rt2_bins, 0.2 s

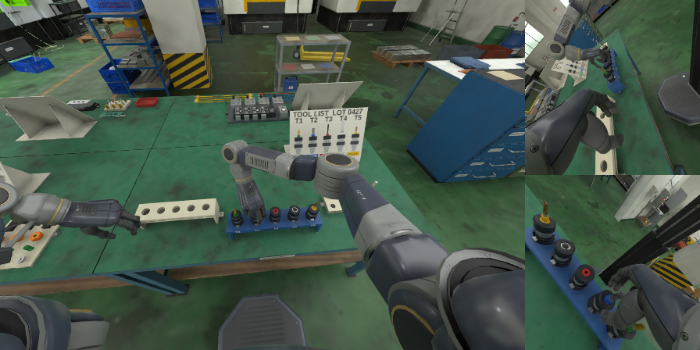R 430 -11 158, -1 0 -100, -94 -34 1, 46, tips 15 17 124, 24 78 125, 6 77 125, -10 40 66, -21 39 59. L 341 375 255, 0 0 -100, -25 97 0, 40, tips 15 -19 124, 24 -74 125, 7 -74 125, -10 -40 66, -21 -39 60. Base. Camera 111 -4 743, 64 -6 -77, -9 -100 0

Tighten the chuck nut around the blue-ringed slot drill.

0 128 129 121 128 129 136 133 128 128 128 128 128 128 128 128 128 128 128 128 128 128 128 128 128 128 128 128 128 148 128 128 128 128 128 128 128 128 128 128 128 128 128 128 128 128 128 128
